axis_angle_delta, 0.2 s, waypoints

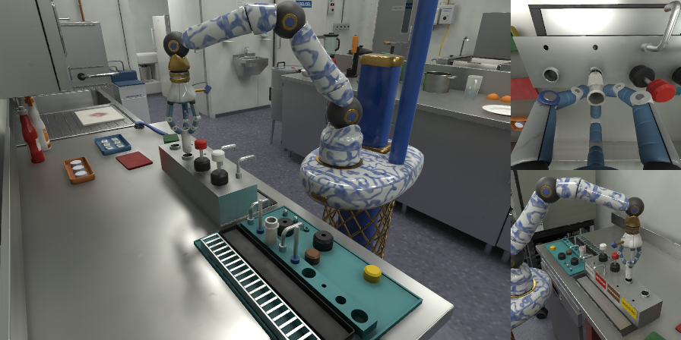R 444 -345 1105, 1 0 -100, 66 75 0, 25, tips 0 -20 146, 18 10 146, -18 10 146. Base. Camera 993 511 1429, -64 -63 -43, -70 72 -1

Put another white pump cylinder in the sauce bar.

position: 0.0 0.0 -2.2; gripper: 1.0; thumb: 0.0 1.2 -0.5; index: -1.7 -1.0 -0.9; middle: 1.7 -0.8 -0.9
base: 0.0 0.0 0.0
